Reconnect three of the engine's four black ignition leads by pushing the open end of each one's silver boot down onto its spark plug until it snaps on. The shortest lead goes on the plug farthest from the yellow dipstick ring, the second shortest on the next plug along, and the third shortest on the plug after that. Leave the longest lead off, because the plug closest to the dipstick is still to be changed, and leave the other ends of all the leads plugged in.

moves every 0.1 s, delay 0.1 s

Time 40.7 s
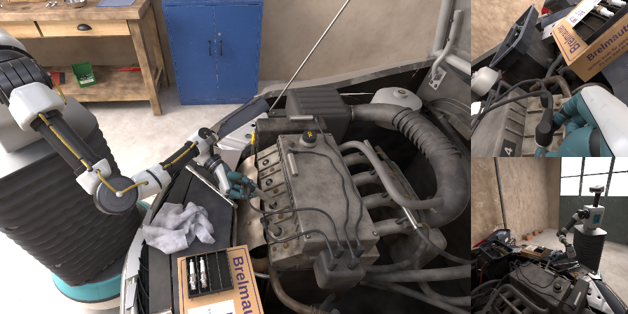C545 R514664375597523488484518403006t515532624i516562625m507545563r490543556l478542551e423633348

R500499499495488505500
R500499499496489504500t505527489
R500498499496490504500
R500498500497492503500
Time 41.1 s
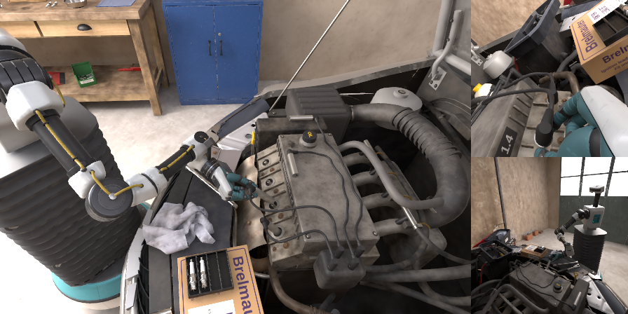C545 R514665375596528501497512401006t515532624i516562625m507545563r490543556l478542551e423627341

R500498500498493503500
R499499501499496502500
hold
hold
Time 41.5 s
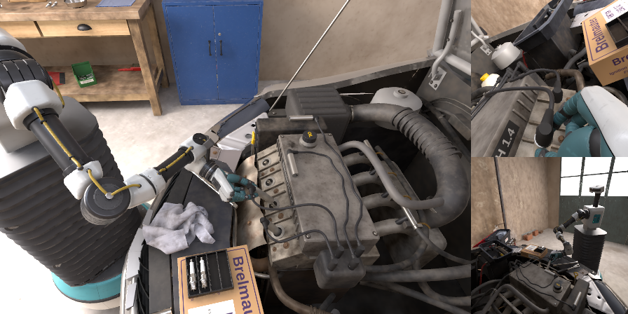C545 R515665375595531506503509400006t515532624i516562625m507545563r490543556l478542551e424625338

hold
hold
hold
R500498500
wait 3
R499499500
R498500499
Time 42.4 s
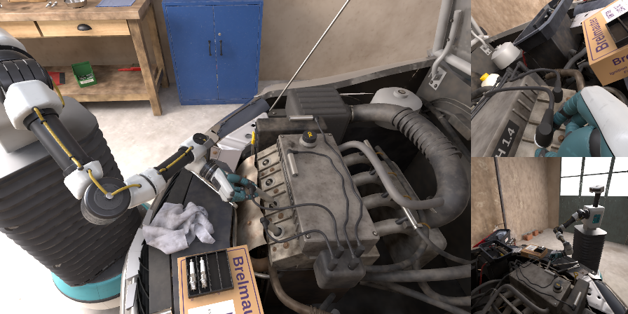C545 R515665375595531506503509400006t515532624i516562625m507545563r490543556l478542551e424625339

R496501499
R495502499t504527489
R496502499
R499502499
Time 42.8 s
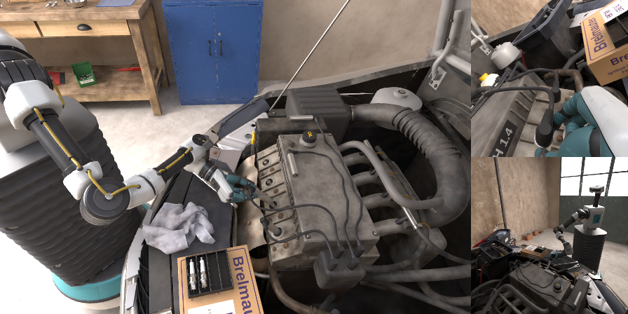C545 R514666375595531506503509400006t514532624i516562625m507545563r490543556l478542551e423625338

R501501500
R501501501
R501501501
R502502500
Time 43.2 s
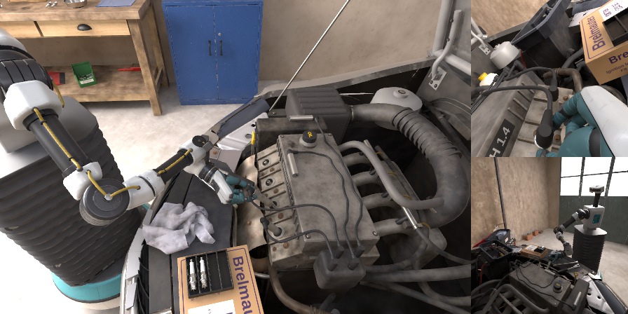C545 R514667375595531506503509400006t513532624i516562625m507545563r490543556l478542551e422626339

R502502500
R503502501500500501500
R505502501499500502500
R506500501499499503500
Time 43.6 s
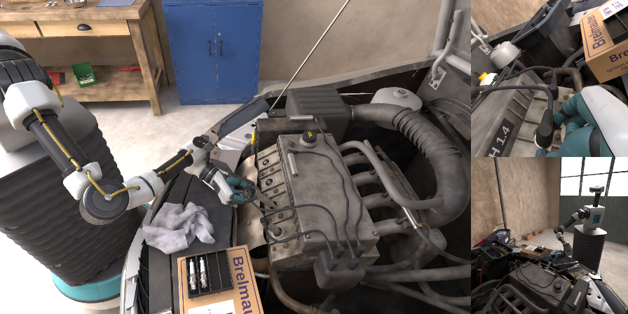C545 R515668375595532506503509400006t514532624i516562625m507545563r490543556l478542551e422627340

R505499501499499503500
R505498501499499503500
R505499501499500503500
R505500500499500503500
